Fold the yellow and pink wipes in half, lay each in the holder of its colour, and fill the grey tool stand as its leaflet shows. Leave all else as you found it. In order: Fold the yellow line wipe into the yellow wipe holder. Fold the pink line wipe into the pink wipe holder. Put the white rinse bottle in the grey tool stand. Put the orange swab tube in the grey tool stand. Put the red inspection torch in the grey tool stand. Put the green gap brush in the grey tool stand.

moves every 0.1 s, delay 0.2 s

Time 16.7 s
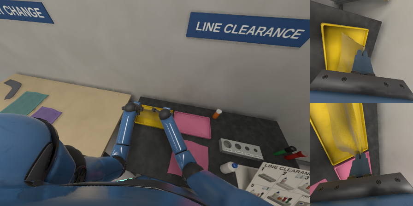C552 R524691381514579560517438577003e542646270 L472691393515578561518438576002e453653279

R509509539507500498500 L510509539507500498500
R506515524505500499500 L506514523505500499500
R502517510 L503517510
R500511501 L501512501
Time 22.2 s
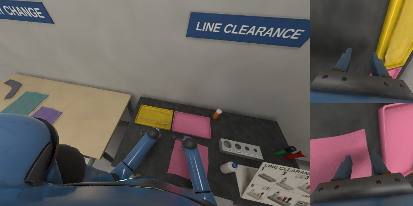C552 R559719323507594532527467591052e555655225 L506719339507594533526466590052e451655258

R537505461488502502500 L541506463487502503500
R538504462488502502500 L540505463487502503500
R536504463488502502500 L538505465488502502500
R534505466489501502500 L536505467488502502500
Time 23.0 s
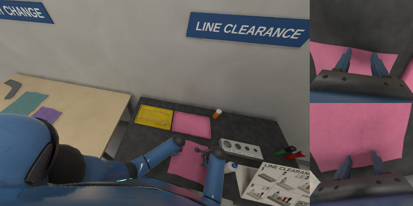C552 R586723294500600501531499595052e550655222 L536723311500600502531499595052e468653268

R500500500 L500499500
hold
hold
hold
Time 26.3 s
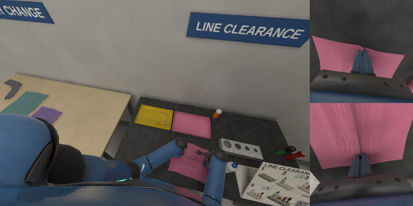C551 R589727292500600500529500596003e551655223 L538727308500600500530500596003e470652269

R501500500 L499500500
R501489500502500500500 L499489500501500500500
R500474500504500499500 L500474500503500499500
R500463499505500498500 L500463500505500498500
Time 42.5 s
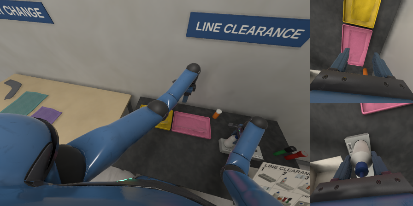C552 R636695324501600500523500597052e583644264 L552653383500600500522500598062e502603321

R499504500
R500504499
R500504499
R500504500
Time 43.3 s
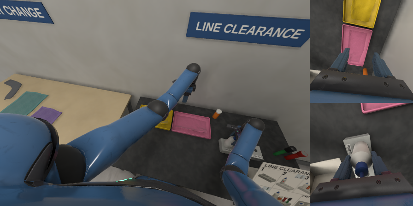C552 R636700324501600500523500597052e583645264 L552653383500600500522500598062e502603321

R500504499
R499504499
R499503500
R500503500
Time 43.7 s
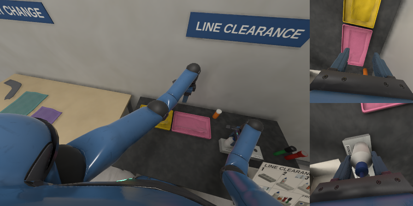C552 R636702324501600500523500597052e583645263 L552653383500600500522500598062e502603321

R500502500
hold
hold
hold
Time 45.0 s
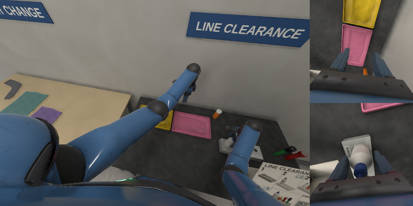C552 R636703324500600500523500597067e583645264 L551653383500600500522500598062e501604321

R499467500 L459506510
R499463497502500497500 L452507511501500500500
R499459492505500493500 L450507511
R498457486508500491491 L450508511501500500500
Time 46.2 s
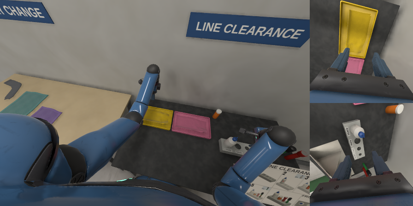C552 R634651307534588532516461591056e571653247 L489661397501600504521496598062e468626321

L450500510
L449499509499499500500
L449498508
L449498508499500501500
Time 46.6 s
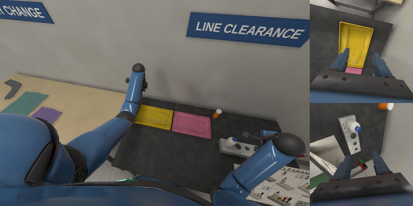C552 R634648305537586535515457589056e570653245 L466662402501600504521496598062e457626323

L449497507499500501500
L450496506499500500500
L452496505499500500500
L460496504499500501500
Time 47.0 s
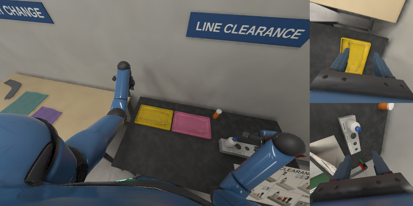C552 R634648305537586535515457589056e570653245 L446661404500600502521498598062e447623326

L471497503499500501500
L484498502
L494499501
hold
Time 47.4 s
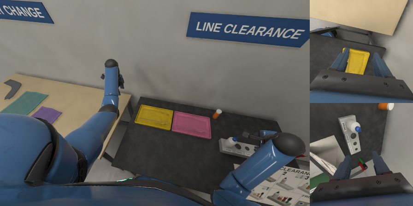C552 R634648305537586535515457589056e570653245 L430660406500600500521500598062e441619329

hold
hold
B500497499
B499491495
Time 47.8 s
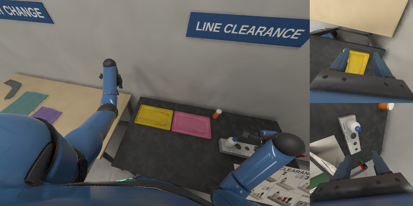C552 R634648305537586535515457589056e570653245 L429660406500600500521500598062e440619329

B498481489
R504501498 B498471484
B497463479
L507496498 B496456475
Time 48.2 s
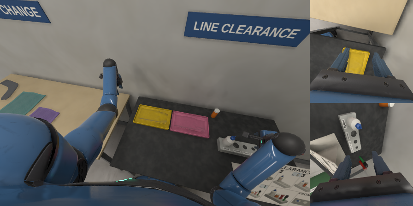C552 R635647305538586535514458589056e575653243 L430660406501600500521500598062e446619328

B495451472
B495447470
B495446469
B495446469
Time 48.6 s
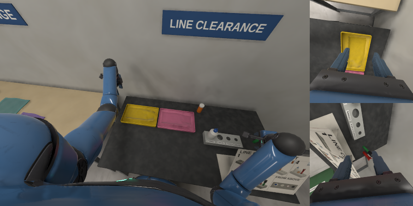C552 R634648305537586535515458589056e570653245 L429660406500600500521500598062e440619329

B495448470
B495451472
B495456475
B496463478
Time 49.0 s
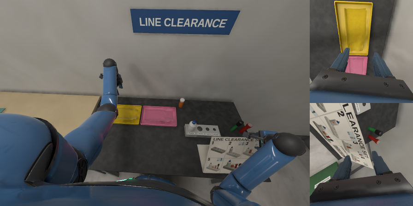C552 R634648305537586535515458589056e572653244 L429660406500600500521500598062e443619328

B498471482
B499479488
B499489494
B501495497
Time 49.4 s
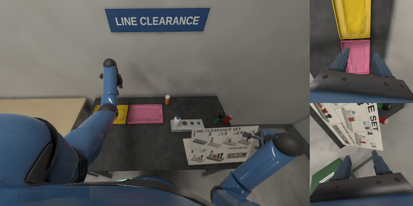C551 R633648305537586535515457589056e568653246 L429659406499600501521500598062e439619330

B505491494
B510480487
B514467479
B518457473
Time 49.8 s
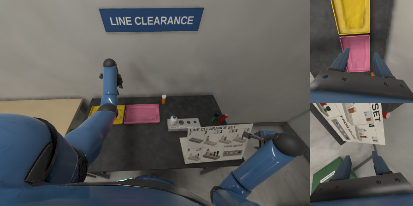C551 R635647305538586535514457589056e574653245 L431660406501600501521499598062e445619330

B521449468
B523445465
B524443463
B524444463
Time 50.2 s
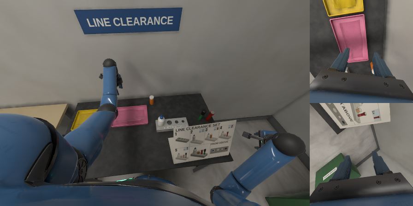C552 R634648305537586535515458589056e573653245 L430660406500600500521500598062e445619330

B523447465
B521452468
B518458472
B515466478
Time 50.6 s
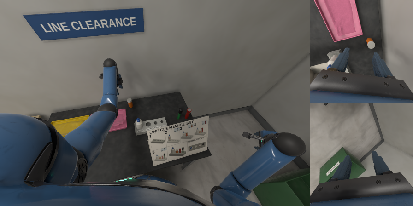C552 R634648305537586535515458589056e573653245 L430660406500600500521500598062e444619330

B511476484
B506488492
hold
hold
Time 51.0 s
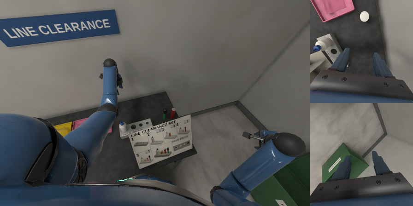C552 R633649305536586535515458589056e568653245 L429659406499600500521500598062e438619329

hold
hold
hold
hold
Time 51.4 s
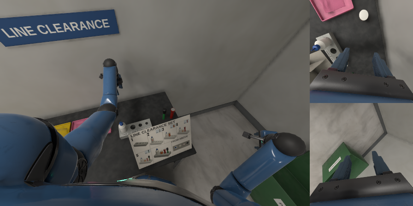C551 R634647305538586535514457589056e572653246 L430660406500600500521499598062e442619329

R503503500 L502501500 B500500500
R499505500e500506500 L498506499e500506500
R496510499e500514500 L496513499e500514500
R496517499e500519500 L497519500e500519500
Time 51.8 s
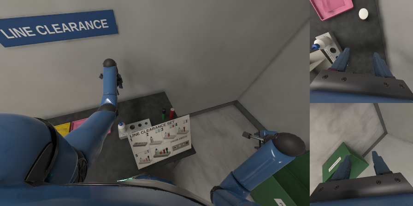C552 R633649305537586535515458589056e568654245 L429660406499600500521500598062e439620329

R500523500e498521498 L500523501e500521500
R502526501e498521498 L502524500e500521499
R502523500e499520499 L502521499e500521499
R501519499e500520500 L501519500e500520500
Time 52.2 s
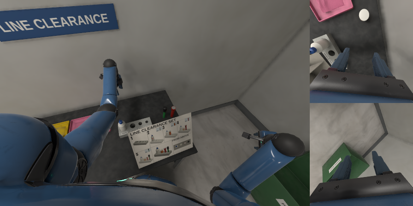C552 R634649305537586535515457589056e570654244 L430661406500600500521500598062e441621329

R499519499e500520500 L499520500e500520500
R499519500e500520500 L499521499e500520500
R499519500e500519500 L499520500e500520500
R500519500e501520501 L500518500e500519500
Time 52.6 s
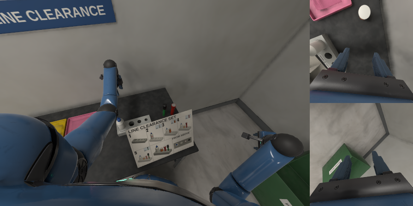C552 R634650305537586535515457589056e569653244 L429662406500600500521500598062e440620329

R501519500e501520501 L501518500e500520500
R501519500e501520501 L501519500e500520500
R500520500e500520500 L500520500e500520500
R499518499e501520501 L499517500e500520500
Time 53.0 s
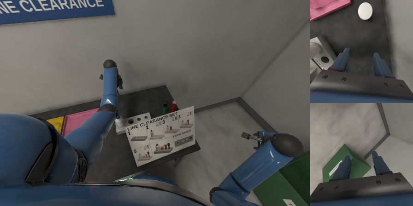C552 R634649305537586535515458589056e569654244 L429661406500600500521500598062e440621328

R499512499e504518504 L499512500e500518501
R500505500 L500505499
hold
hold
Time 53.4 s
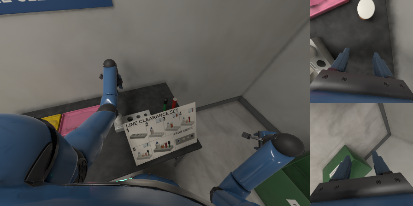C552 R634648305537586535515457589056e570653245 L429659406500600500521500598062e440619329

hold
L500501500
R500500500 L499501501
R509495498500500499500 L492501502
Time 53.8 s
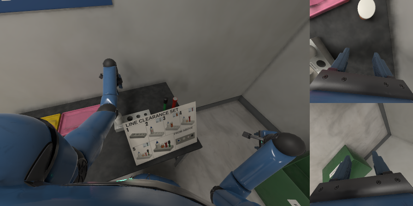C551 R634648305537586535515457589056e570653245 L429660406500600500521500598062e440619329

R519490495501500498500 L482501502
R522489494 L472502503
R520489495501500499500 L462503506
R512493497 L459504506
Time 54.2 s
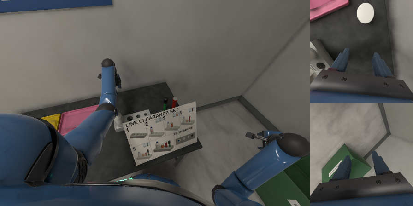C552 R639645303539585536514456589056e574652247 L424660407500600500521500598062e436617330

R504497499500500499500 L461504506500500500500
L469503505
L478501503
L489500501
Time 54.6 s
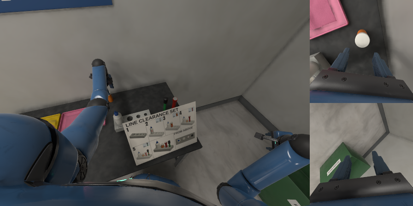C552 R644642303539584536513456589056e577651248 L406662410500600500521500598062e428609333

L497499500
L500500500
hold
hold
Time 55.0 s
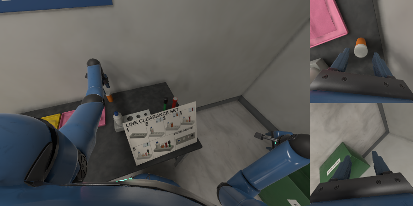C552 R644643303540584536513456589056e577651248 L402662410500600500521500598062e426607334

hold
hold
R499501500 L499499500
hold
hold
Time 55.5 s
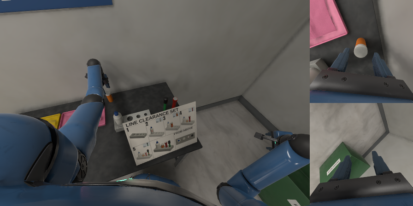C552 R643643303540584536513456589056e577651248 L402662410500600500521500598062e426607334

hold
L501508499
L502516499
L502519499
L501519499
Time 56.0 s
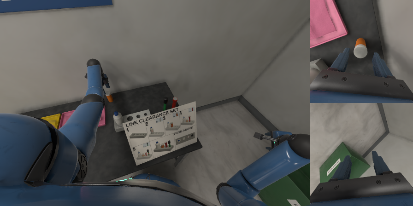C552 R643643303540584536513456589056e576651248 L403666410500600500521500598062e426607334

L501516499
L501512500
L500506500
hold
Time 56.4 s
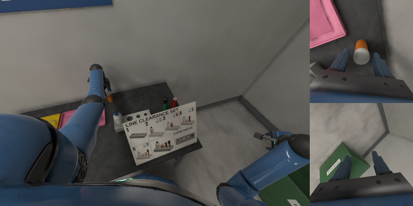C552 R643643303540584536513456589056e576651248 L403672410500600500521500598062e427607333

hold
L500499500500500500475
hold
hold
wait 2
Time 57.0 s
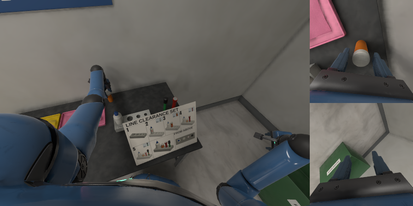C552 R643643303540584536513456589056e576651248 L403673410500600500521500598057e427607334

hold
hold
hold
L500489499
L500479499
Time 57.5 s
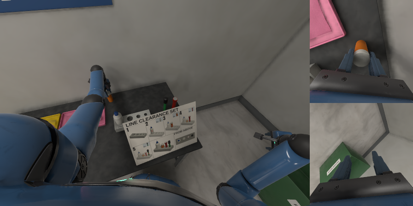C552 R643643303540584536513456589056e576651248 L403673410500600500521500598040e427607334

L500477500
L500479500500499500500
L500487500
hold
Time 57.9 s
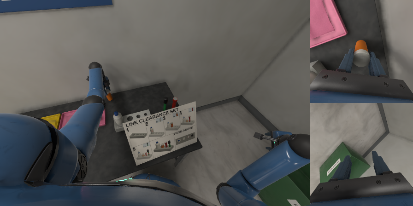C552 R643643303540584536513456589056e576651248 L403665410500600500521500598040e427608333

hold
hold
R500498500 L500498500
R500493499e500494500 L500493500e500492501
R500486499e500486500 L500486500e500485501
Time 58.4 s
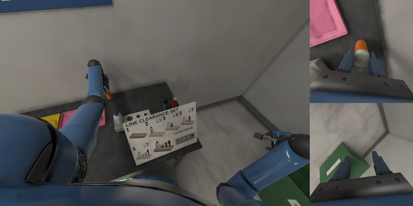C552 R643643303540584536513456589056e577651248 L403663410500600500520500598040e427608333

R501481500e500481500 L500480499e500480500
R500476500e502478501 L500476499e500479500
R500473499e503478503 L500474499e500477501
R500475499e502478502 L500475500e500478501
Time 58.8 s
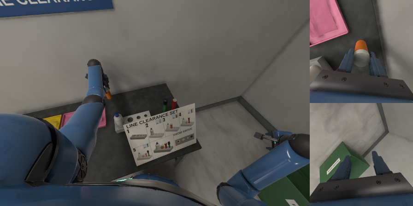C552 R643642303540584536513456589056e577651248 L403662410500600500520500598040e427608333

R500479500e500480500 L500478500e500478501
R500480500e499480500 L500480499e500479500
R500479500e500479500 L500479499e500479500
R500480500e499480500 L500480499e500478500
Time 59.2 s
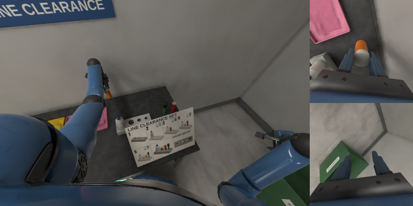C552 R643641303540584536513456589056e578649249 L403661410500600500520500598040e427606333

R500479499e500479500 L500478500e500478501
R500479499e500480500 L500479500e500478501
R500479500e500480500 L500479500e500479500
R500481500e499480499 L500481499e500480500
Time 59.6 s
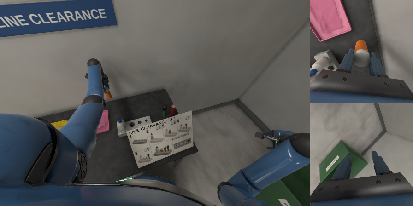C552 R643641303540584536513456589056e578650249 L403661410500600500520500598040e427606333

R500485500e496481497 L500485499e500479500
R500492500e496488497 L500491499e500485500
Re498496499 L500497500500500500500
hold
